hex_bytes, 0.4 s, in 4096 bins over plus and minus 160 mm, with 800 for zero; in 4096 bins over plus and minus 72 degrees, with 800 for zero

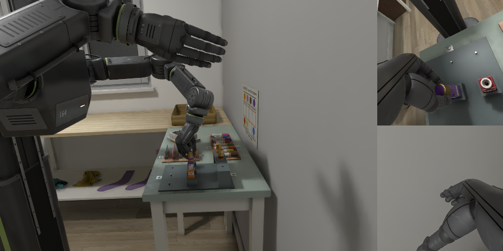R 28 -37 453, 74 20 64, 58 29 -76, 81, tips 13 -10 103, 18 89 104, 3 90 105, -11 90 102, -24 88 86. L -13 317 763, 26 96 10, 90 -28 34, 7, tips 12 -27 104, 13 -55 105, 6 -38 53, -8 -36 47, -18 -35 43. Base. Camera 398, -2 27 96, 100 6 0

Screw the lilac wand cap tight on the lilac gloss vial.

8008047FB80080080000080080080080080080080080080080080080080080080080D80C8017FB67DD16FFF800800800800800800800800800800800800800800800800800800
